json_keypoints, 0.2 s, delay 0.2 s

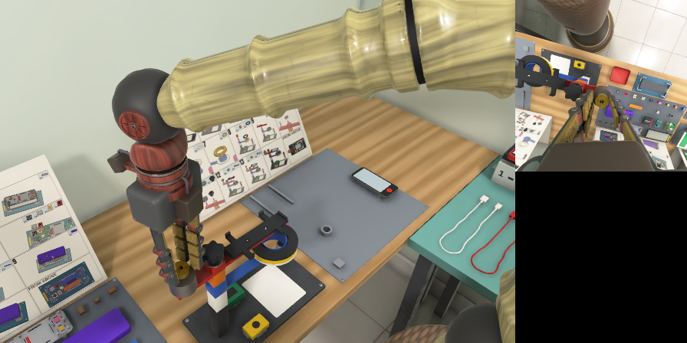R 419 248 266, 0 0 -100, -30 95 0, 32. Base. Camera 32 440 795, 57 -52 -64, -67 -74 0
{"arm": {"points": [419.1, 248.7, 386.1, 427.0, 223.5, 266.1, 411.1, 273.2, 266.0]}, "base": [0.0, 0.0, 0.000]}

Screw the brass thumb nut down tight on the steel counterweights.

{"arm": {"points": [419.0, 248.8, 386.1, 424.7, 230.4, 266.1, 413.2, 266.5, 266.0]}, "base": [0.1, 0.0, 0.000]}
